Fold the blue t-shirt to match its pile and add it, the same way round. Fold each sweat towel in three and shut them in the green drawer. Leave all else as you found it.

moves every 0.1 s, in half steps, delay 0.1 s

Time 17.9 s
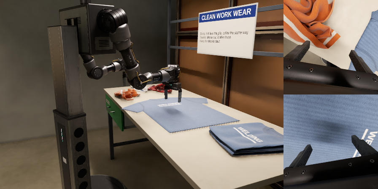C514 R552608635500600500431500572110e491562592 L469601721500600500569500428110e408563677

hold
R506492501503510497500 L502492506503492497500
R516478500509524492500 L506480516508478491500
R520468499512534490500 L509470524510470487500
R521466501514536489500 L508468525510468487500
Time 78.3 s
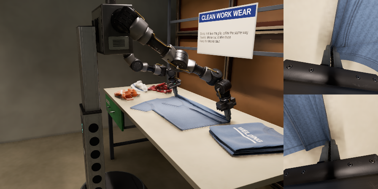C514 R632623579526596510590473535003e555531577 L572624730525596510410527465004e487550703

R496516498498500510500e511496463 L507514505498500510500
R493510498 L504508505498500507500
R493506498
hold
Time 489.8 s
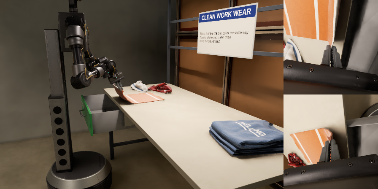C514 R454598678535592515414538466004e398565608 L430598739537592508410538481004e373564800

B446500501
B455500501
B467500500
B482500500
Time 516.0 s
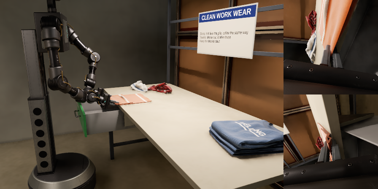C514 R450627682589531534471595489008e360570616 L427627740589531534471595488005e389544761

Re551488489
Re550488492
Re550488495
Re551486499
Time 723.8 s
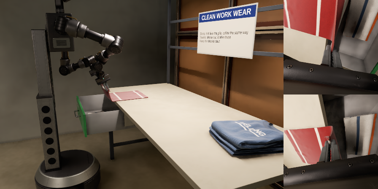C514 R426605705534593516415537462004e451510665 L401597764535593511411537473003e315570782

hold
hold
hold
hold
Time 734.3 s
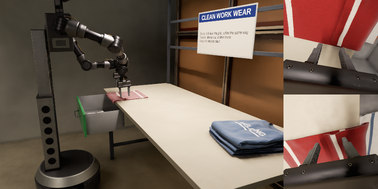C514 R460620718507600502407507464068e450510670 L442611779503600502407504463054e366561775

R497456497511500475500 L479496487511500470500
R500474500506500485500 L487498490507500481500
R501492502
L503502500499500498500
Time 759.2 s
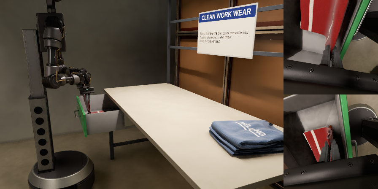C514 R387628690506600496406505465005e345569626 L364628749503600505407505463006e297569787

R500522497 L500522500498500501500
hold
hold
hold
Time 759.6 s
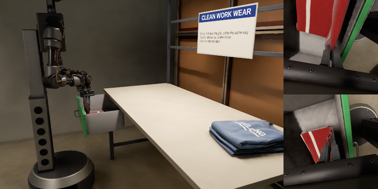C514 R387633690505600496406503465005e345569626 L364634748501600503407502463006e295569782

hold
hold
hold
hold
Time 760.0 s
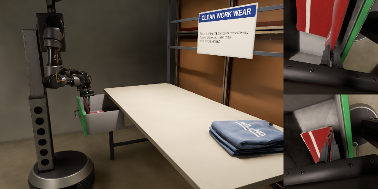C514 R387633690505600496406503465005e345569626 L364633749502600503407503463006e296569783

hold
hold
hold
hold
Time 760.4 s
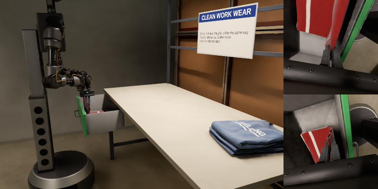C514 R387633690505600496406503465005e345569626 L364633749502600503407503463006e296569783

hold
R500514500500500503500 L501514502
R501528502 L503526503501500502500
R501534502 L503532500
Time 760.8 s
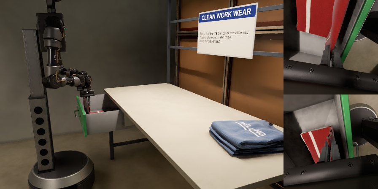C514 R387634690505600496406503465005e345569627 L364634749502600503407503463006e295569782

R504532502498500501500 L507530502
R514524504498502504500 L514524504498500501500
R523514509 L522514511498500504500
R529508513499500506500 L529510513
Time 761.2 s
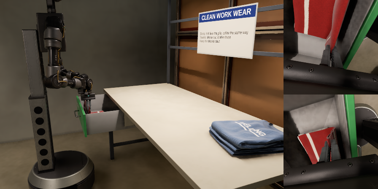C514 R389641690503600495406501466005e347570629 L366641749501600504407502463006e296570778

R530508511 L530508511498500504500
R529510513497500505500 L530508511498500504500
R530510511497500505500 L530510511499500506500
R530512511 L530514511
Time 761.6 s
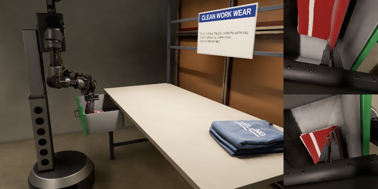C514 R394643693500600495406499466005e349571636 L371642751498600502407499463006e301571773

R530516511498500504500 L530518511498500504500
R530520511498500504500 L529520513498500504500
R531522513 L530520511498500504500
R530522511500500503500 L531520513
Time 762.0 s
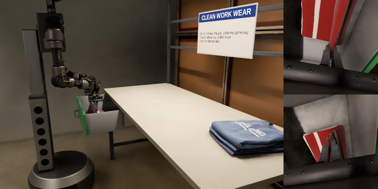C514 R401646695497600493406495466005e354571643 L378646754495600501407495463006e308571769

R529520510498500504500 L530520511500500503500
R525522511498500504500 L527522511500500503500
R520524509 L520524509498500504500
R521524506500500503500 L519526507
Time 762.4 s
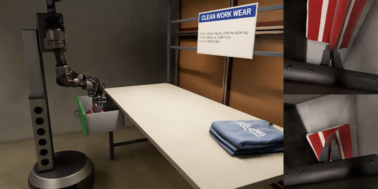C514 R407651698495600492406492466005e360571649 L384651757492600501407493463006e316571767

R521524506500500503500 L519526507498500501500
R520526509498500504500 L519524507500500503500
R520526509 L520524509500500503500
R516524507498500504500 L519524507498500504500
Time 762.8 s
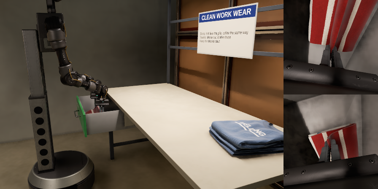C514 R411657699493599491406490466005e367570653 L388656758490600500408491463006e323570766

R515524506 L516524507
R515522506498500504500 L514524504498500504500
R512522505498500504500 L512522505
R508514504 L508514504
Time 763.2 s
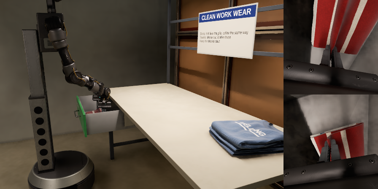C514 R414661701491599490407488466005e373568659 L392661759488599499408489463006e331569766

hold
hold
hold
hold
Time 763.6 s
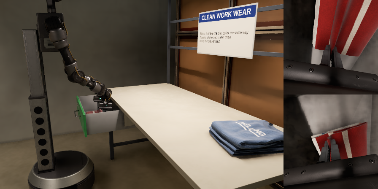C514 R416664701490599490407487466005e376567661 L393664760487599499408488463006e334568766

R497500500501500502540 L499500498498500501540
R496500498500500500540 L497500500500500500540
R496500498500500500540 L496500498500500500540
R497500500500500500540 L497500500500500500540
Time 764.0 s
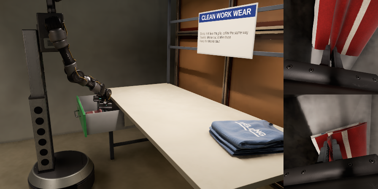C514 R415664701490599490407487466017e375567661 L393664760487599499408488463008e333568766

R497500500500500500540 L499500498500500500540
R500500500500500500540 L500500500500500500540
R500500500500500500536 L500500500500500500540
L500500500500500500530
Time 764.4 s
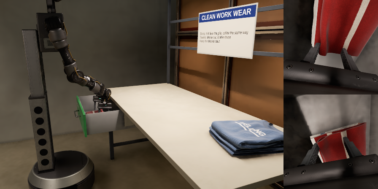C514 R415664701490599490407487466075e375567660 L392664760487599499408488463066e333568766

hold
hold
hold
hold
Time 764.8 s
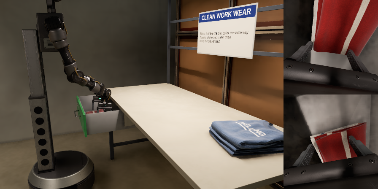C514 R415664701490599490407487466096e375567660 L392664760487599499408488463096e333568766

hold
R500474500506498495500 L500472500501500494500e468508496
R500446500511498488500 L499446498501500486500e438512497
R497432497513498487500 L495434497502502483500e429512505
R496430498513498487500 L495432497502502483460
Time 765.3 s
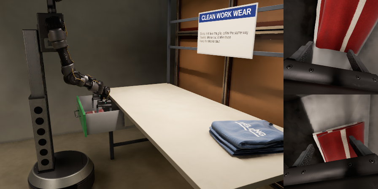C514 R415657701495600495407494465096e370569655 L393656760494600499407494463096e327570765

R500434497508498488500 L496432498503500485460
R504432499507498489500 L496432498504500489460
R506434498505500491500 L493434495504500492460
R505432496504500492500 L492434494504500492463
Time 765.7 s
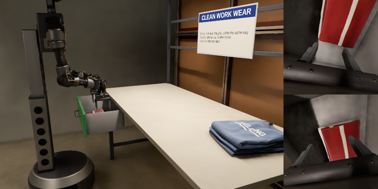C514 R415642701503600502407504463096e361571648 L392642759503600501407504463060e315571769

R503430495502500490500 L492432494502500490500
R502430496502500490500 L493432495502500490500
R505432496502500490500 L492432494505500491500
R503436497504500492500 L493436495504500492500
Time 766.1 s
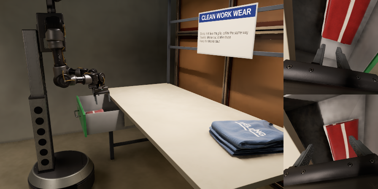C514 R416628700510599504407511464096e356571645 L390628757510599504408511463030e310571775

R502460499 L496460498502500496500
R500484500
hold
L500500500500500500500
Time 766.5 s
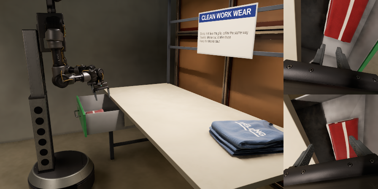C514 R416621700513599505408514464096e353571645 L389621757513599505408514464030e310571782

R502500499500500497500 L496500498502500499470
R505490493501500494500 L483498486503500495500
R507480486504500492500 L467498470504500489500
R507474484505500491500 L457498463504500486500
